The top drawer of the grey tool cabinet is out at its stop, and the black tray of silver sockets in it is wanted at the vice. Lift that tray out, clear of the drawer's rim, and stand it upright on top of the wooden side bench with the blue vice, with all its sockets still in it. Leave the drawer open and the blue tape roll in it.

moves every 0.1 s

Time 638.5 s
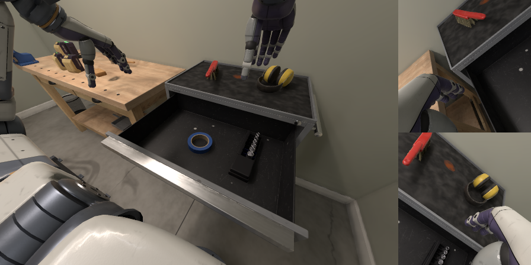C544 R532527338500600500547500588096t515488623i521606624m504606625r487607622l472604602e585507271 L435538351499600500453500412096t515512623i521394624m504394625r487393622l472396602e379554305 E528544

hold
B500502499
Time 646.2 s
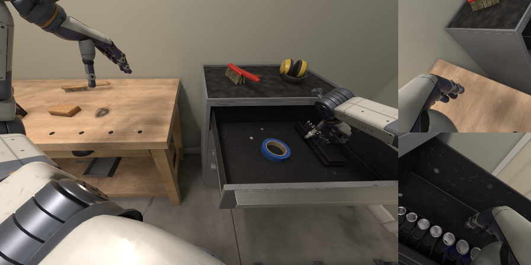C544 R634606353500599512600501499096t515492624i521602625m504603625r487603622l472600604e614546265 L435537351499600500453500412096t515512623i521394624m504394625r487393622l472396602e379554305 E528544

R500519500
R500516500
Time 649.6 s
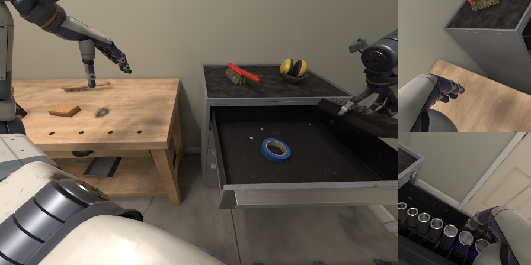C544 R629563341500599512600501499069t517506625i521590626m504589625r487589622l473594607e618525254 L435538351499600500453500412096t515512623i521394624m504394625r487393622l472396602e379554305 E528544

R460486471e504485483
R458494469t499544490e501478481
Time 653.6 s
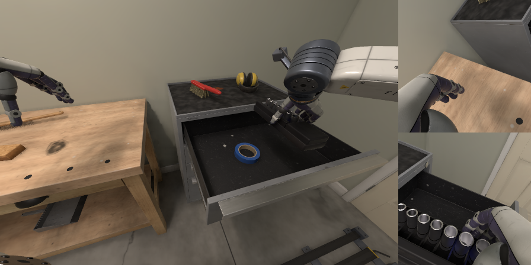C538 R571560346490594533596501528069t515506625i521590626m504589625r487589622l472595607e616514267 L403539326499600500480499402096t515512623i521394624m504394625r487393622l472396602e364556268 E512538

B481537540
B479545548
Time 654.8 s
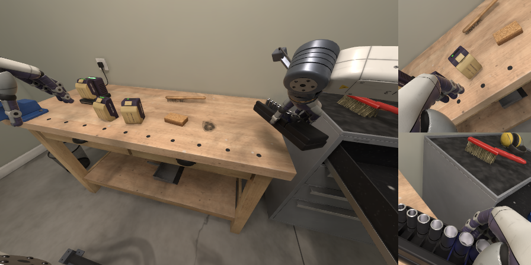C538 R571559346490594533596500528069t515506625i521589626m504589625r487589622l472595607e619514265 L403540326500600500480500402096t515512623i521394624m504394625r487393622l472396602e367556268 E512538

B502547546
Ri501475498r500494500l500499500 B503539539
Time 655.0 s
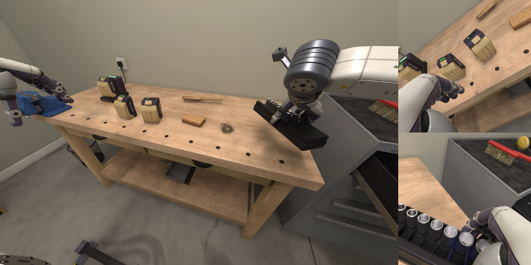C538 R571559346490594533596500528069t515506625i521589626m504589625r487589622l472595607e615514268 L403540326500600500480500402096t515512623i521394624m504394625r487393622l472396602e363556266 E512538

B503529530
B503521522
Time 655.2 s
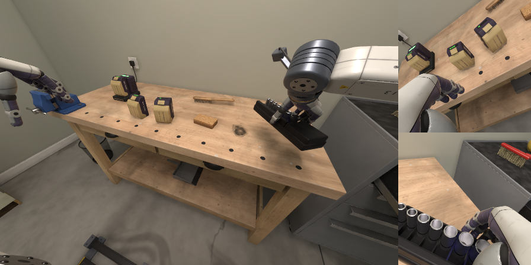C538 R571559346491594533596500528069t516506625i521589626m504589625r487588622l472594607e616514267 L403540326500600500480500402096t515512623i521394624m504394625r487393622l472396602e365556266 E512538

Rl500497501 B502511512
hold
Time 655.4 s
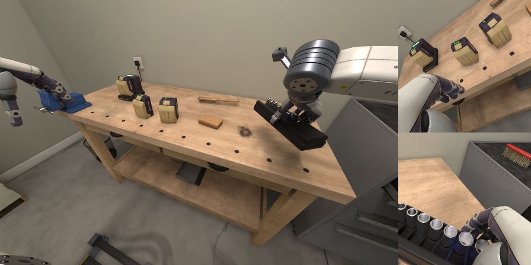C538 R571559346490594533596500528069t516505625i521589626m504589625r487588622l472594608e615514268 L403540326500600500480500402096t515512623i521394624m504394625r487393622l472396602e364556266 E512538

hold
hold
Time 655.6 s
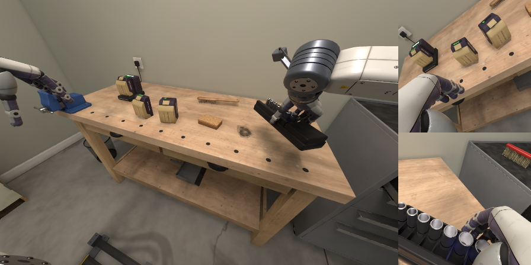C538 R571559346490594533596500528069t516505625i521589626m504589625r487588622l473593608e614514268 L403540326499600500480500402096t515512623i521394624m504394625r487393622l472396602e363556266 E512538

hold
hold
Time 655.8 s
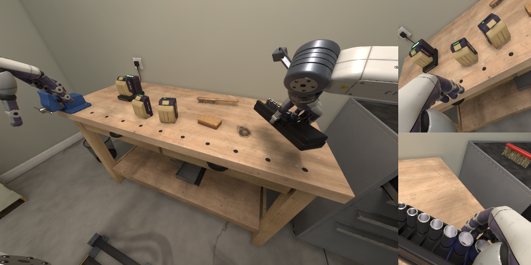C538 R571559346490594533596500528069t516505625i521589626m504589625r487588622l472593608e614514268 L403539326499600500480500402096t515512623i521394624m504394625r487393622l472396602e363556266 E512538

hold
hold
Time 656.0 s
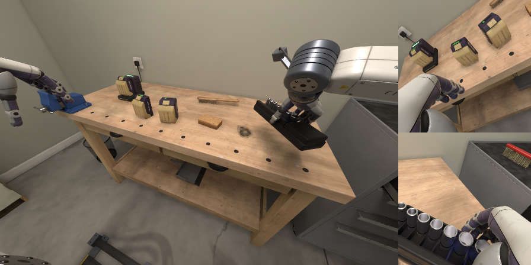C538 R571559346490594533596500528069t516505625i521589626m504589625r487588622l473593608e614514268 L403540326499600500480500402096t515512623i521394624m504394625r487393622l472396602e363556266 E512538

Rt498545489
hold
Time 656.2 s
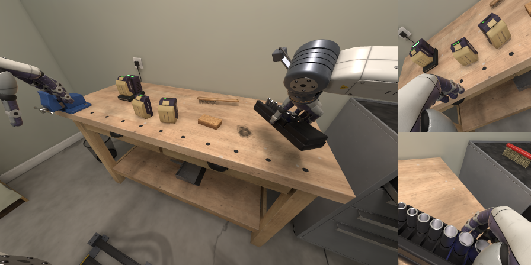C538 R571559346490594533596500528069t516505625i521589626m504589625r487588622l473593608e614514268 L403540326499600500480500402096t515512623i521394624m504394625r487393622l472396602e363556266 E512538

hold
R502501506
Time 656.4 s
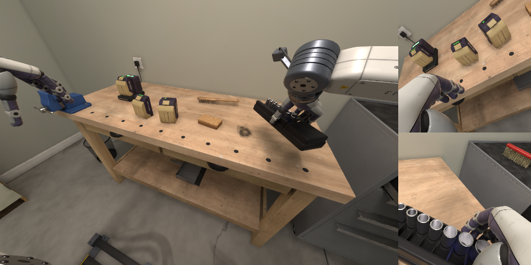C538 R571559346490594533596500528069t516505624i521589626m504588625r487588622l473593608e614514268 L403540326499600500480500402096t515512623i521394624m504394625r487393622l472396602e363556266 E512538

R506505514
R510511523
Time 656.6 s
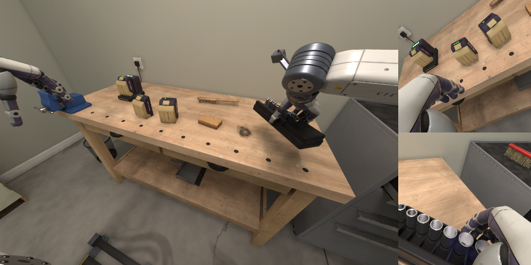C538 R573561350490594533596500528069t515505624i521588626m504588625r487588622l473593608e614515270 L403540326499600500480500402096t515512623i521394624m504394625r487393622l472396602e363556266 E512538

R512514529
R514519534
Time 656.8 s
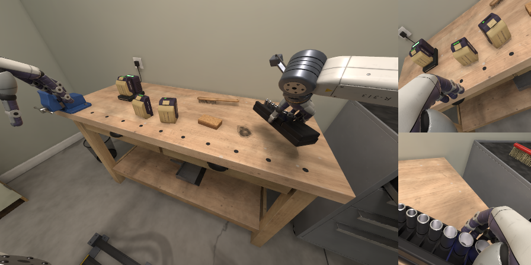C538 R576565356490594533596500528069t515505624i521588626m504588625r487588622l473593608e613517272 L403540326499600500480500402096t515512623i521394624m504394625r487393622l472396602e363556266 E512538

R514524535
R510533526
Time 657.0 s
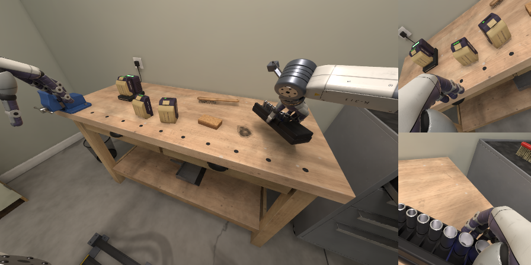C538 R579571364490594533596500528069t516505624i521589626m504588625r487588622l473593608e612520276 L403540326499600500480500402096t515512623i521394624m504394625r487393622l472396602e363556266 E512538

R506539514
R502538505
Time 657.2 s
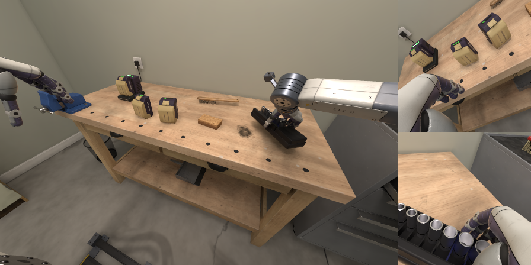C538 R580580366490594533596500528069t516505624i521589626m504588625r487588622l473593608e612524278 L403540326499600500480500402096t515512623i521394624m504394625r487393622l472396602e363556266 E512538

R500532500e500511506
R499522499
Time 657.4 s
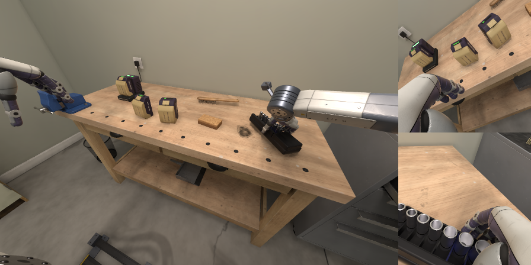C538 R580586366490594533596500528069t516505624i521588626m504588625r487588622l473593608e612527280 L403540326499600500480500402096t515512623i521394624m504394625r487393622l472396602e363556266 E512538

R499515499
R500510499
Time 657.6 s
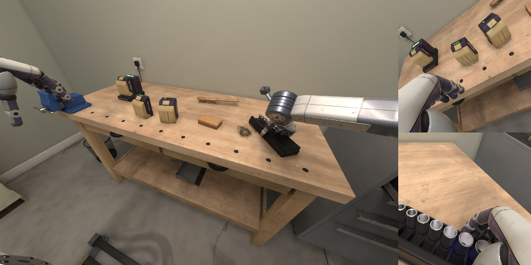C538 R579590366490594533596500528069t515505624i521588626m504588625r487588622l473593608e612529281 L403540326499600500480500402096t515512623i521394624m504394625r487393622l472396602e363556266 E512538

R500508498
R500504499t498546490r501494500l499500500
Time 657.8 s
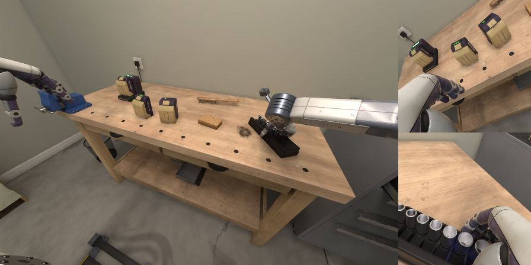C538 R580591366491594534596500528069t516505624i522588626m504588625r487588622l473593608e612529281 L403540326499600500480500402096t515512623i521394624m504394625r487393622l472396602e363556266 E512538

hold
hold
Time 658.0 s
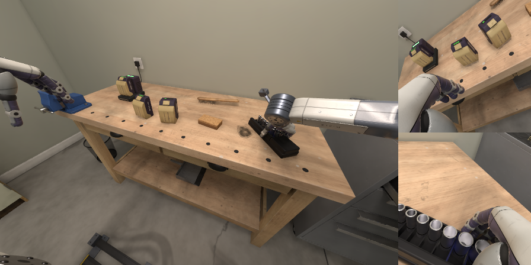C538 R580591367491594534596499528069t515505624i522588626m504588625r488588622l473594607e612529281 L403540326499600500480500402096t515512623i521394624m504394625r487393622l472396602e363556266 E512538

R501503499
R501504499t498536495i500482499m500491499r500496500
Rt499512500i500494500m500497500r500499500l499500500
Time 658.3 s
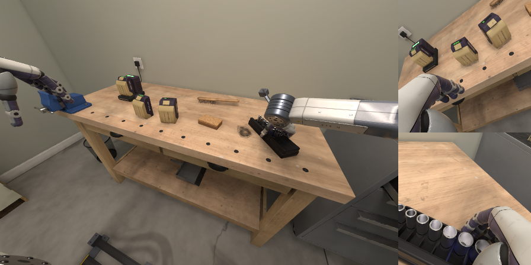C538 R580591367491594534596499528069t515504624i522588626m504588625r488588622l473594608e612529282 L403540326499600500480500402096t515512623i521394624m504394625r487393622l472396602e363556266 E512538

R501502500t500499500i500501500m500501500r500501500l500501500
R501501500t500497500i500504500m500503500r500503500l500503499
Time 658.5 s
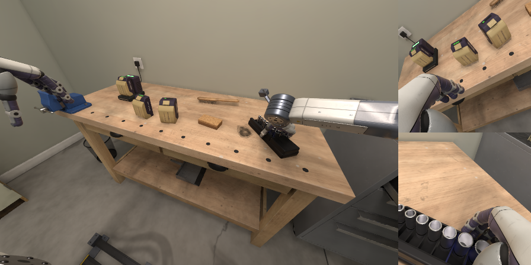C538 R580591367491594534596499528072t515502624i522589626m504589625r488588622l473594607e612529281 L403540326499600500480500402096t515512623i521394624m504394625r487393622l472396602e363556266 E512538

R500500499t500496499i500506500m500506500r500506500l500505498
R500498499t500485498i500516498m500516500r500514500l499509495
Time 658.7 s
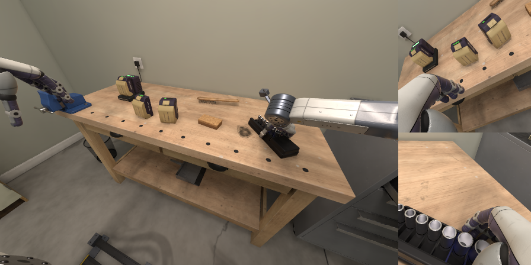C538 R580591366490594534596500528079t515500624i522593626m504593625r488592622l473597606e612530281 L403540326499600500480500402096t515512623i521394624m504394625r487393622l472396602e363556266 E512538

R500496500t500483497m500516500r500516500l499508496
R500491500t500489499m500511500l499506497
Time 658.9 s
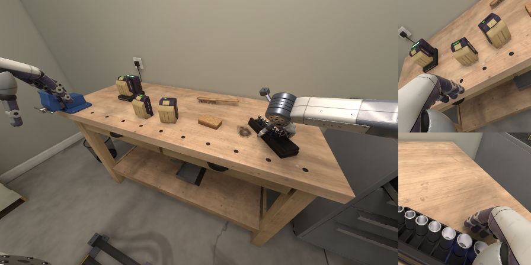C538 R580590366490594534596500528096t515487622i522605624m504605626r488604622l472603603e612529281 L403540326499600500480500402096t515512623i521394624m504394625r487393622l472396602e363556266 E512538

R500485500t500498500
R500475500
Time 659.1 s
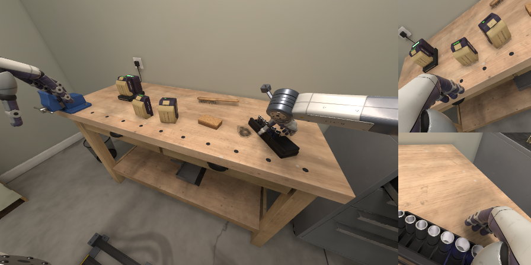C538 R580587366490594534596500528096t515486622i522606624m504606626r488606622l472605602e612528280 L403540326499600500480500402096t515512623i521394624m504394625r487393622l472396602e363556266 E512538

R499467499t500502501
R499458498i499500500
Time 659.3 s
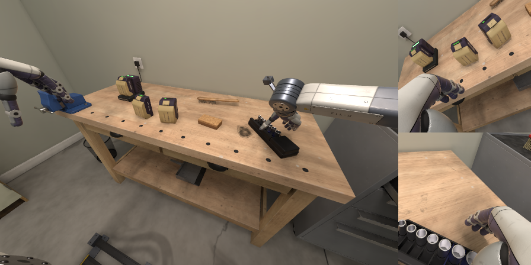C538 R579579366490594534596500528096t515487623i522606624m504606626r488606622l472605602e612525279 L403540326499600500480500402096t515512623i521394624m504394625r487393622l472396602e363556266 E512538

R497454495
R492455486
